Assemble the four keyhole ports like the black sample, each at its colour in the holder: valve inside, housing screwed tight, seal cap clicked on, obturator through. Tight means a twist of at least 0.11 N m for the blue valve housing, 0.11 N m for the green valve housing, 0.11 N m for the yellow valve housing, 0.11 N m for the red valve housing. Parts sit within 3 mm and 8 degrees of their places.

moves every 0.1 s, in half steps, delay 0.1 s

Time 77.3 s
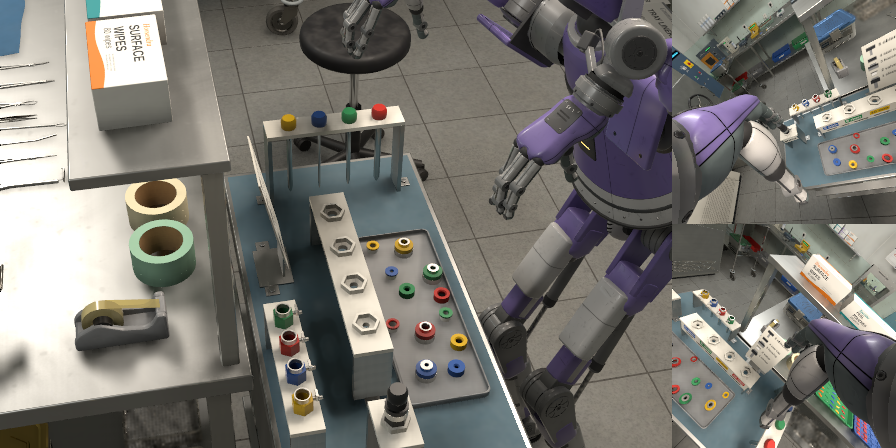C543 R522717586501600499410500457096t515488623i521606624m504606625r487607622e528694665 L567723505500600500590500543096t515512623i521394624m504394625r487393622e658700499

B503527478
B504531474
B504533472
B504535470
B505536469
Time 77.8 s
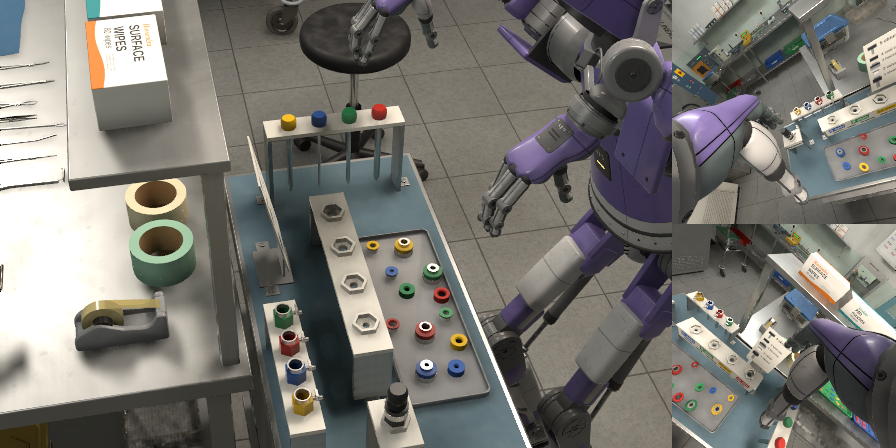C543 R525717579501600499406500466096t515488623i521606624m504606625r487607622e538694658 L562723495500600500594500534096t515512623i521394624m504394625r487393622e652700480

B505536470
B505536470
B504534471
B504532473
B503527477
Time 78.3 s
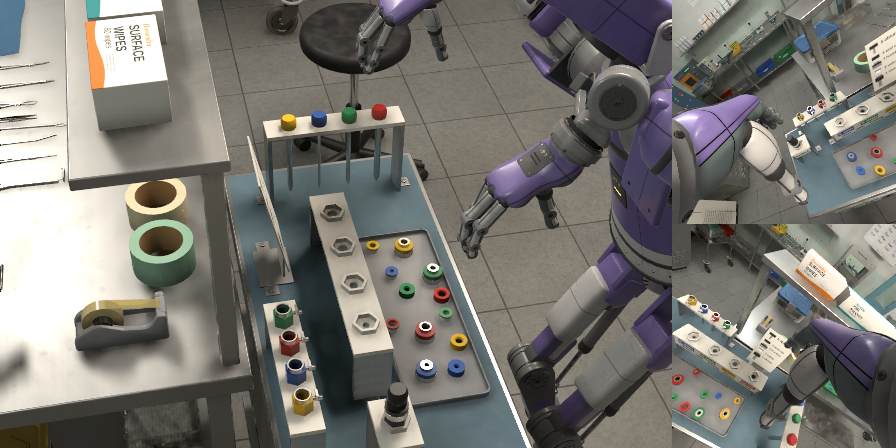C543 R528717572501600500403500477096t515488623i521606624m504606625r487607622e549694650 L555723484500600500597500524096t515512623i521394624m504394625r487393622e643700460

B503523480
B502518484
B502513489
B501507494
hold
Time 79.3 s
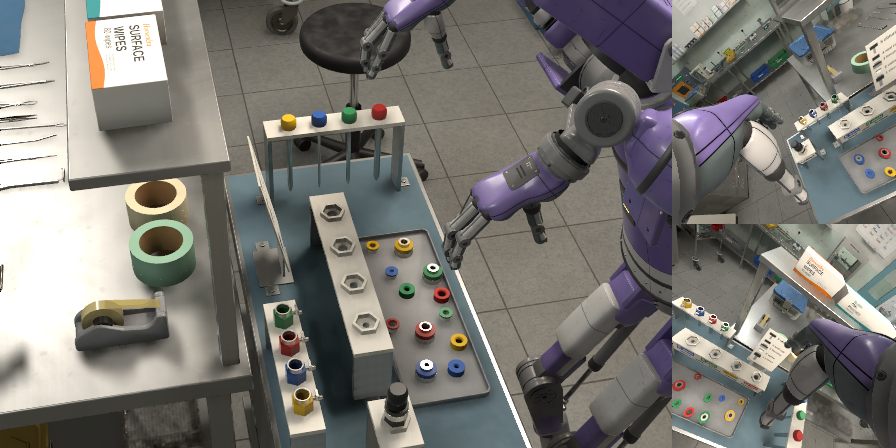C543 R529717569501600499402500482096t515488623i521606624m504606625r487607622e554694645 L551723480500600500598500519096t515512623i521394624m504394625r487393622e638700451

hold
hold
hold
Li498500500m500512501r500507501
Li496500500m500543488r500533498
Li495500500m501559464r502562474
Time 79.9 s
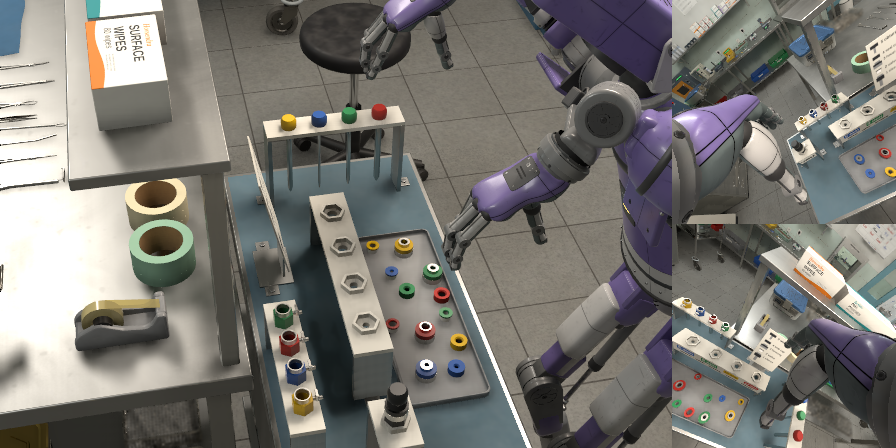C543 R529717569501600499402501482096t515488623i521606624m504606625r487607622e554694645 L551723480500600500598500519096t515512623i520394624m504400626r487397622e638700451

Lm502545454r502556453
Li498500500m502521464r504531450
Lm501505484r502508471
Lm500502493
Lm500501495r500500495
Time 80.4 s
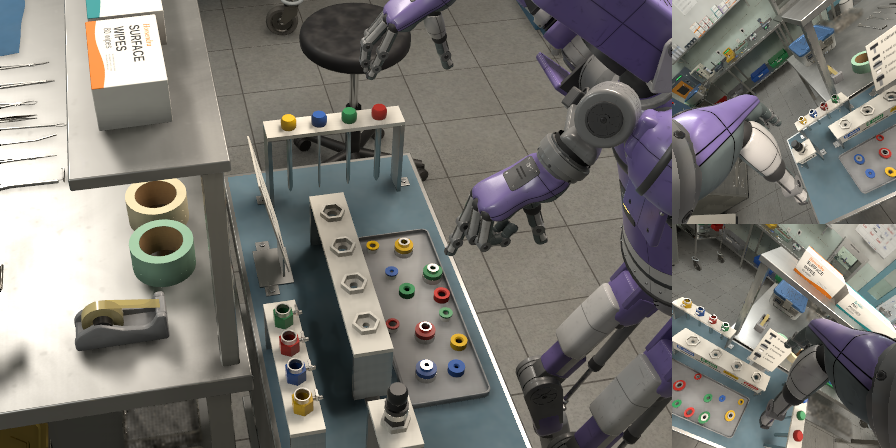C543 R529717569501600499402501482096t515488623i521606624m504606625r487607622e554694645 L551723480500600500598500519072t515512623i516395624m506456578r490460570e638700451

Lm500500497
L502500498
L505500491
L508498485e512506499
L512498480502498500500e516506500
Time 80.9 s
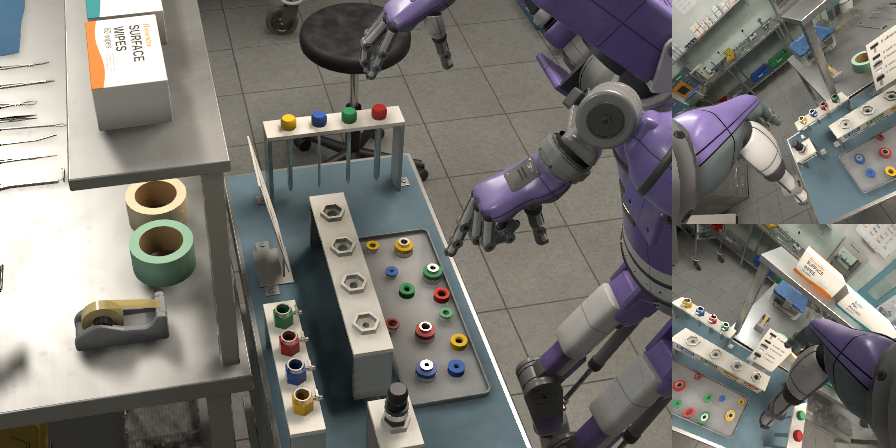C543 R529717569501600499402501482096t515488623i521606624m504606625r487607622e554694645 L552723479500600500598500519072t515512623i516395624m506456575r490459566e639701450

L515498478e520510498
L517500474502500500500e522516495
L520500467e524518495
L524502465504502500500e525524493
L526504465506502499500e525528493
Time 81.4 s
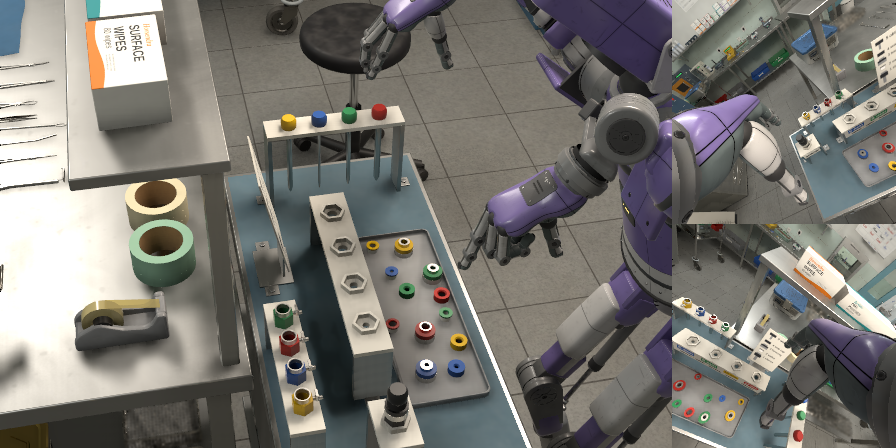C543 R529717569501600499402501482096t515488623i521606624m504606625r487607622e554694645 L556722472500600502598500519072t515512623i516395624m506456575r490459566e645706449

L526508467506504499500e523532493
L524510469506506499500e521532493
L525510471508508499500e519536492
L523514473508512501500e515540490
L519518475508514501500e511542491
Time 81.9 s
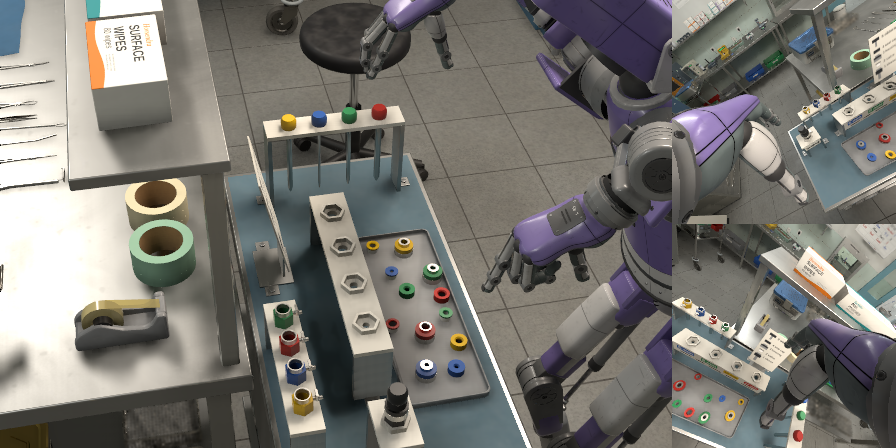C543 R529717569501600499402500482096t515488623i521606624m504606625r487607622e554694645 L563725464500600509599499514072t515512623i516395624m506456575r490459566e650716447

L514518482506516501500e505540491
L509520489506520501500e497540490
L505518495506524501500e493536491
L502518500504526501500e487538490
L498518502504526501500e476536489
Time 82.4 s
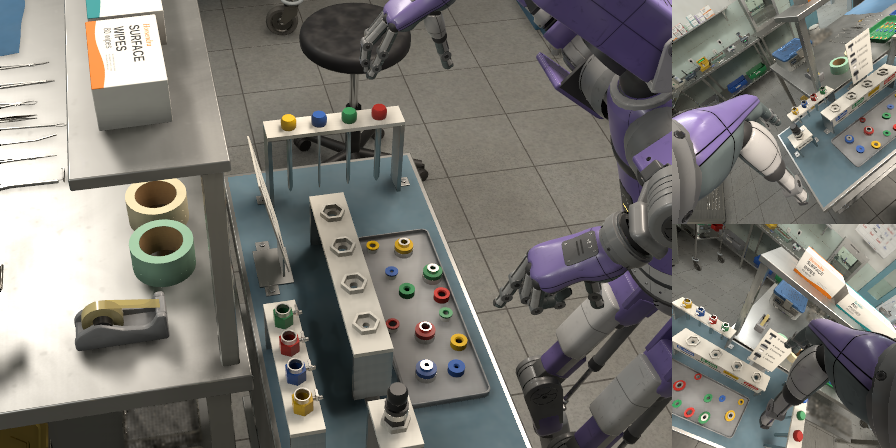C543 R529717569501600499402500482096t515488623i521606624m504606625r487607622e554694645 L566730461500599515600500495072t515512623i516395624m506456575r490459566e649726444

L493512507502528502500e472530489
L491510511500530504500e472524489
L488508516499530504500e469518490
L488504518497530504500e469510494
L488500518494530503500
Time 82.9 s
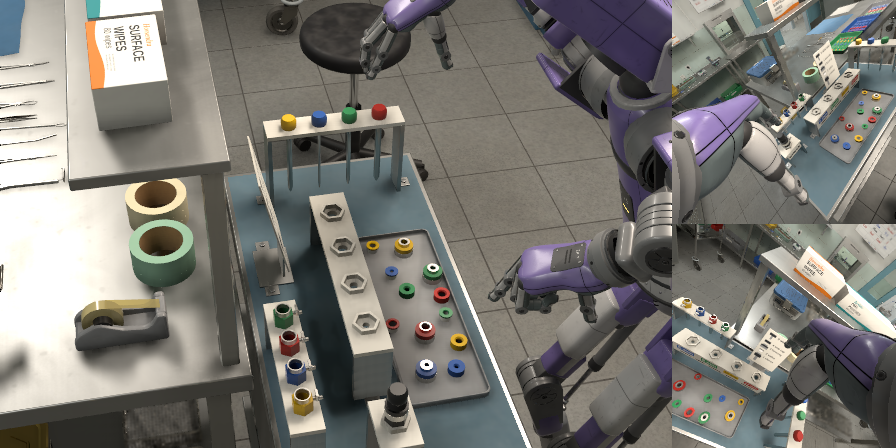C543 R529717569501600499402500482096t515488623i521606624m504606625r487607622e554694645 L564733463502599516595503469072t515512623i516395624m506456575r490459566e642732442

L488498518494530503500
L488496518492528503500e468500498
L488494516493524505500e469498498
Re502498502 L490492513492522503500e480486500
L492494513492522503500e480486500
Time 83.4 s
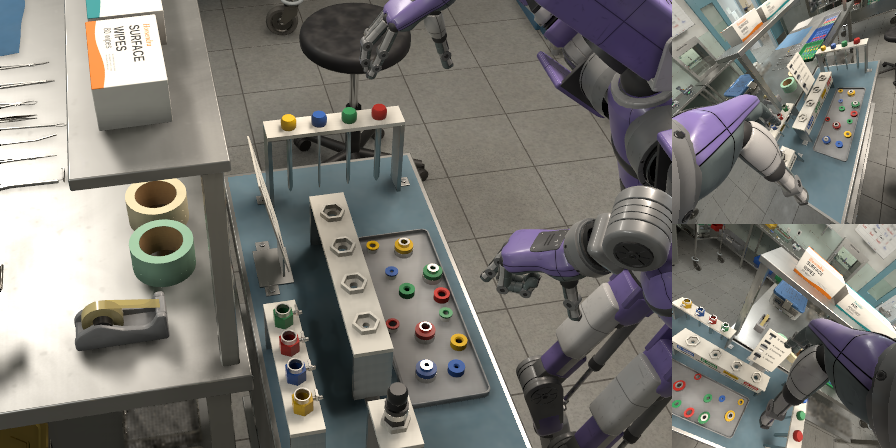C543 R529717569501600499402500482096t515488623i521606624m504606625r487607622e554694645 L560732467501600509584504446072t515512623i516395624m506456575r490459566e633732441

Re502500500 L496488513492520503500e484482502
L495492511492516501500e486486504
L497492506492512501500e488488501
L497492504494510503500e492490503
L497494504496508502500
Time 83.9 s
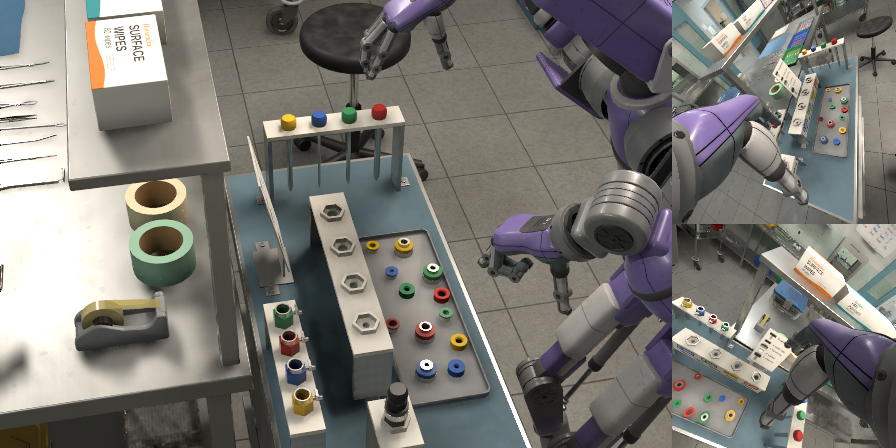C543 R529717569501600499402500482096t515488623i521606624m504606625r487607622e554694645 L559730470501600502575501434072t515512623i516395624m506456575r490459566e630728441

L498498502498506500500
L500498502
hold
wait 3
Ri501500500r500487501
Ri502500500m501500500r500460494
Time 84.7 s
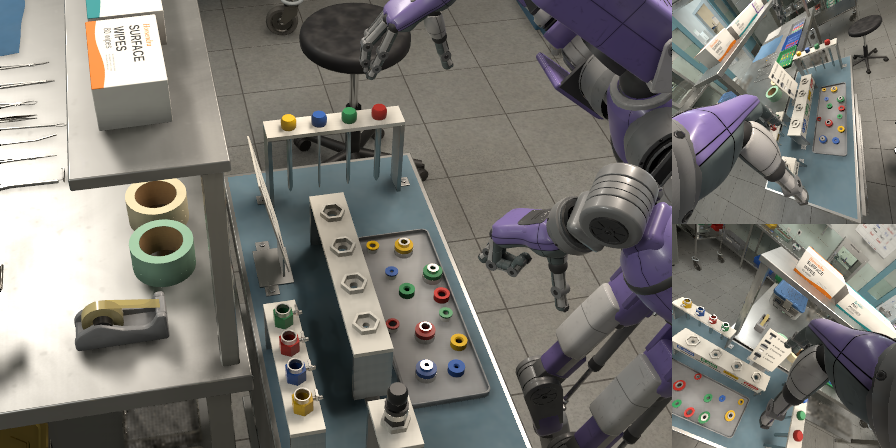C543 R529717569501600499402501482096t515488623i521606624m504606625r487606622e554694645 L559729470500600500572500431072t515512623i516395624m506456575r490459566e629727442

Rm502500500r502439468
Ri502500500m502500500r503448451
Rr503474452
hold
Rr500501490
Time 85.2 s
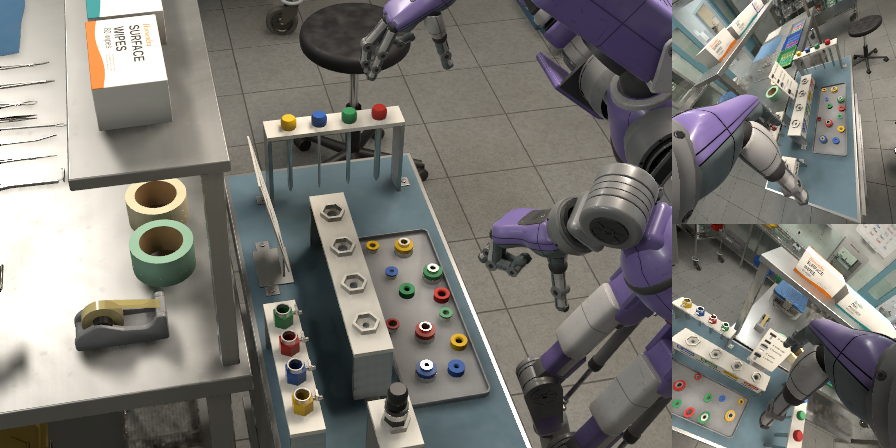C543 R529717569501600499402501482096t515488623i524605624m506606625r490540572e554694645 L559729470500600500572500431072t515512623i516395624m506456575r490459566e629727442

Rr500500497
hold
R504504498498500496500
R509510493495498491500
R516516486490496485500
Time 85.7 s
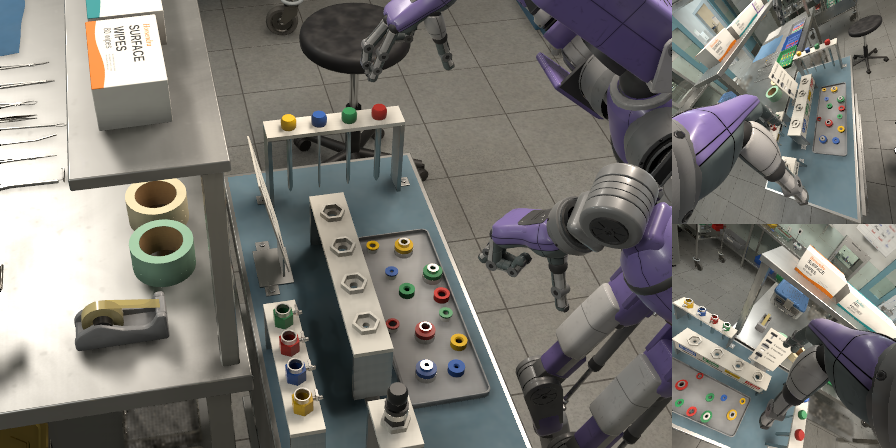C543 R530718568504600498402503481096t515488623i524605624m506606625r490540566e554695645 L559729470500600500572500431072t515512623i516395624m506456575r490459566e629727442

R522518483485496480500e497510506
R530522478483496474500e501506510
R537522475480498468500e499510512
R545520470475498463500e496516513
R552518467470500453500e496520515
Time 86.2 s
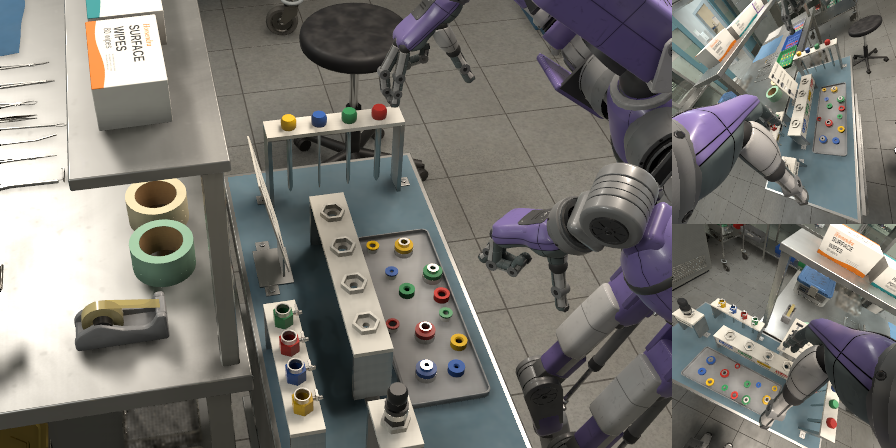C543 R539723561529594481406524476096t515488623i524605624m506606625r490540566e553698648 L559729470500600500572500431072t515512623i516395624m506456575r490459566e629727442

R558510465467502448500e496522519
R562500464464506440500e496524519
R564484464464508434500e496524517
R560470464463512426500e499526522
R552454465462518422500e499528522
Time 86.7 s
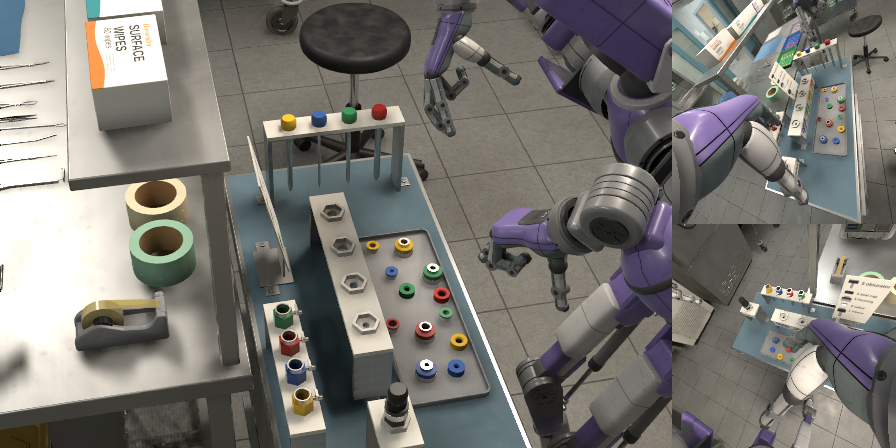C543 R557720551570554453430563467096t515488623i524605624m506606625r490540566e552703652 L559729470500600500572500431072t515512623i516395624m506456575r490459566e629728442

R538438469461524416500e501530526
R523426473462528406500e501534528
R495416478463530400500e501534524
R467402478466538391500e503528522
R435392480469548381500e509516521
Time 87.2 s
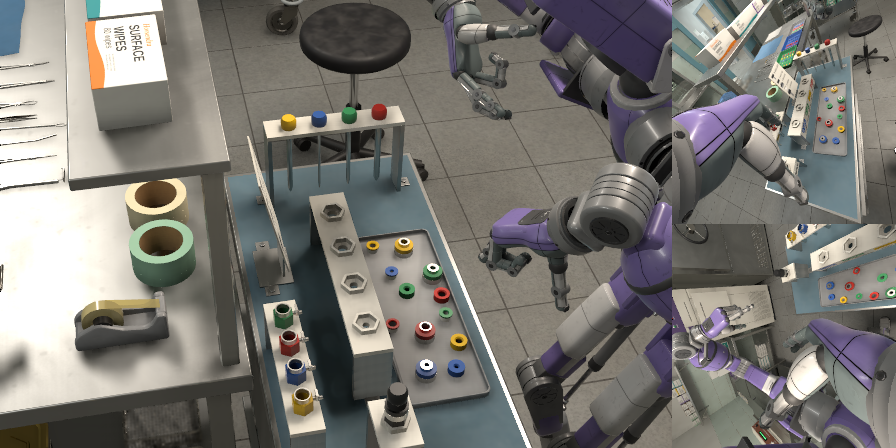C543 R560696542563470428488587452096t515488623i524605624m506606625r490540566e552711658 L559729470500600500572500431072t515512623i516395624m506456575r490459566e629728442

R406400487474552374500e511510521
R381422501477552366500e510508517
R361454517479550360500e510510517
R353492530479548360500e510510517
R354528542478548358500
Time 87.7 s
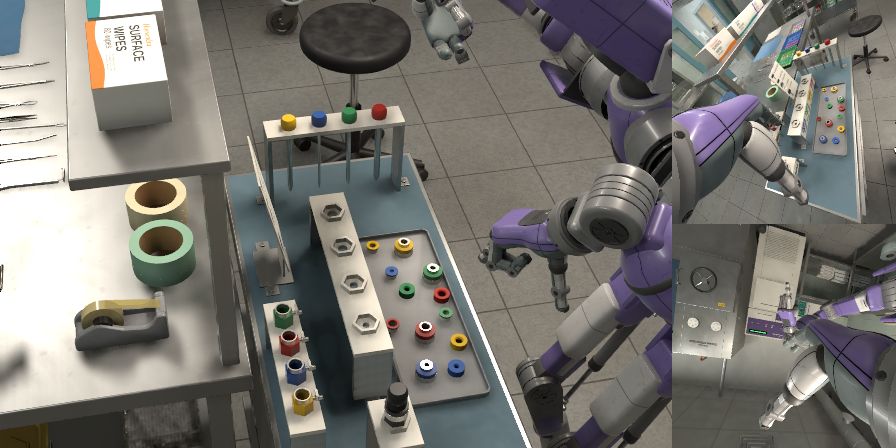C543 R524678544458438433551546427096t515488623i524605624m506606625r490540566e555713662 L559729470500600500572500431072t515512623i516395624m506456575r490459566e629728442

R363552561477550366500
R374562588476554374500e517514526
R392570608475556382500e522512528
R423586612478552390500e524512527
R455598608481550392500e523510525
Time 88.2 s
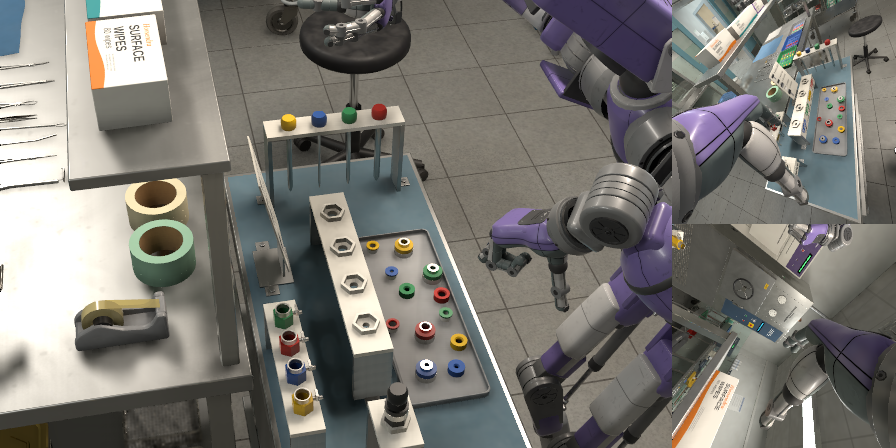C543 R491698569404515475521478405096t515488623i524605624m506606625r490540566e560716669 L559729470500600500572500431072t515512623i516395624m506456575r490459566e629728442

R483594609486546401500e526512527
R506574614491540414500e530512529
R524562614497532426500e532514528
R543552603500524432500
R557544590500518437500
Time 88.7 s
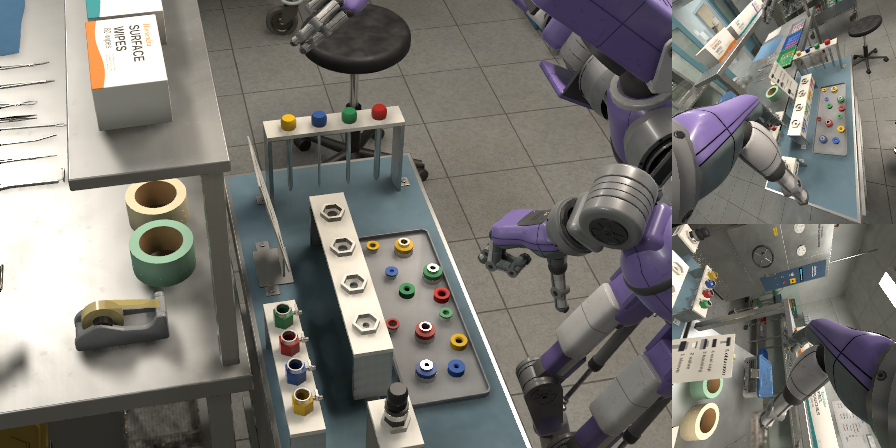C543 R495721598438579499468475409096t515488623i524605624m506606625r490540566e568720677 L559729470500600500572500431072t515512623i516395624m506456575r490459566e629728442

R568534576501512441500
R573526566500506448500
R573518555500500452500
R568512548499498458500
R561508539500496466500
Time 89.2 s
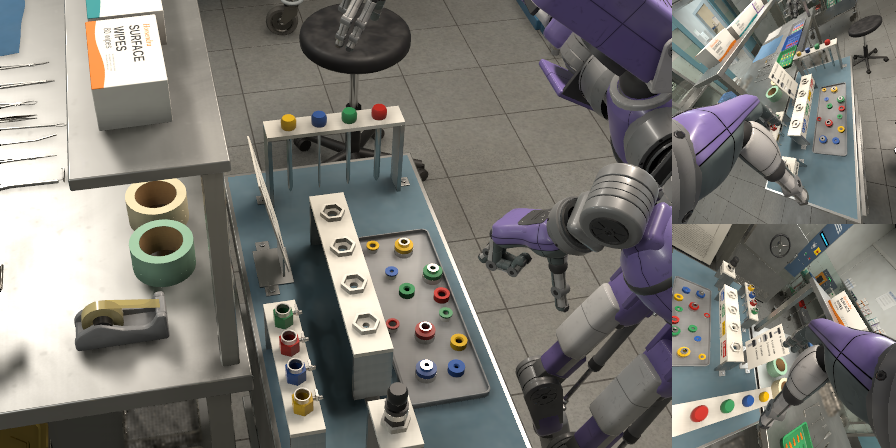C543 R516728615480598501456492410096t515488623i524605624m506606625r490540566e575723682 L559729470500600500572500431072t515512623i516395624m506456575r490459566e629728442

R555504534501494472500
R546500527499494478500
R535498520500496484500
R524500513501496488500
R513500508
